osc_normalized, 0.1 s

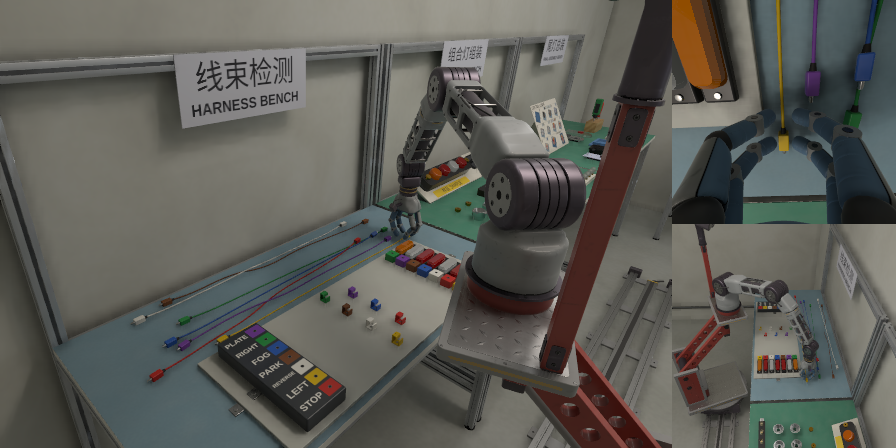R 510 -581 826, -2 -2 -100, 93 -37 -1, 17, tips 18 -16 146, 18 17 147, -18 17 146, -18 -17 146. Base. Camera 236 792 1527, 32 -84 -44, -93 -38 3

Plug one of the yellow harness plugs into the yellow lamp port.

[-0.002, 0.001, -0.026, 0.000, 0.000, 0.000, 0.73, 0.000, 0.000, 0.000, 0.000, -0.006, 0.000, 0.000, 0.000, 0.000, 0.000, 0.000, 0.000, 0.000, 0.000, 0.000]
